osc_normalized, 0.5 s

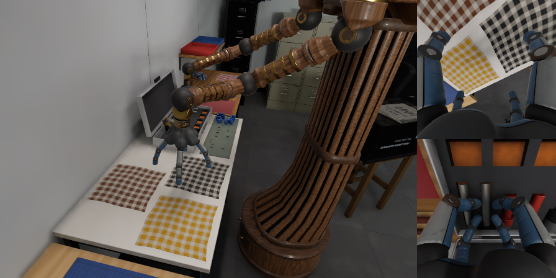R 718 -380 879, 0 0 -100, 83 56 0, 40, tips 0 -31 178, 29 2 178, 2 29 178, -29 -1 178. L 670 385 1000, 0 0 -100, 0 -100 0, 195, tips 0 110 179, 110 0 179, 0 -110 179, -110 0 179. Base. Camera 577 1213 1640, -1 -85 -53, -100 -3 6

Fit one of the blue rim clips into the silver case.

[-0.016, 0.005, 0.213, 0.000, 0.000, 0.000, 0.55, 0.000, -0.007, 0.006, 0.015, -0.006, 0.003, -0.007, 0.017, 0.003, -0.011, 0.006, 0.003, 0.000, 0.000, 0.000, 0.000, 0.000, 0.000, -1.00, 0.000, 0.000, 0.000, 0.000, 0.000, 0.000, 0.000, 0.000, 0.000, 0.000, 0.000, 0.000, 0.000, 0.000, 0.000]
